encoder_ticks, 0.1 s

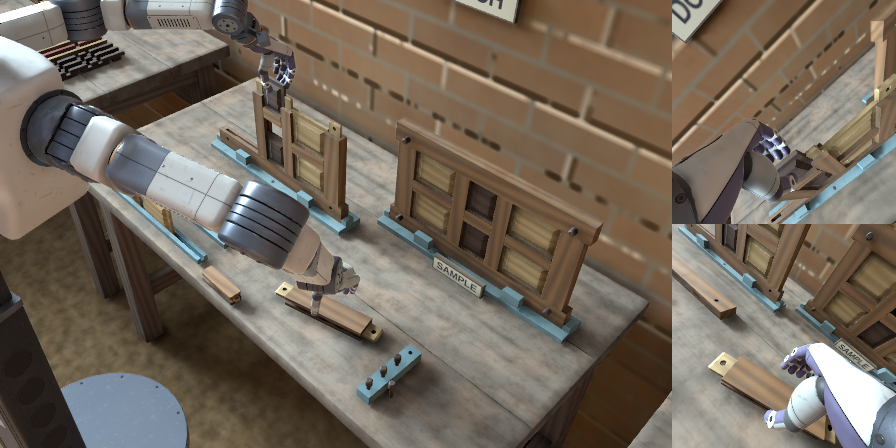R joints 38 94 -93 104 73 3 19, 345 -474 51, -1 18 -98, 100 7 0, 65, tips 15 7 124, 21 87 126, 4 87 125, -13 88 121, -27 88 109. L joints 87 -2 -85 61 60 -68 47, 657 -132 294, -4 1 -100, -94 34 4, 28, tips 15 -25 124, 21 -68 125, 4 -68 125, -12 -69 122, -27 -70 109. Torso joints 739. Base. Camera -447 -1008 1098, 63 40 -66, 55 -84 1
2477,3123,984,3234,2879,2078,2266,65,15,7,124,21,87,126,4,87,125,-13,88,121,-27,88,109,3033,2021,1077,2740,2729,1279,2588,28,15,-25,124,21,-68,125,4,-68,125,-12,-69,122,-27,-70,109,739,0,0,2048

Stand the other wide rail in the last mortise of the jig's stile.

2477,3123,985,3234,2879,2079,2267,65,15,7,124,21,87,126,4,88,125,-13,88,121,-27,90,109,3040,2018,1076,2745,2719,1267,2614,26,15,-27,124,21,-66,125,4,-66,125,-12,-67,122,-28,-68,109,739,0,0,2048
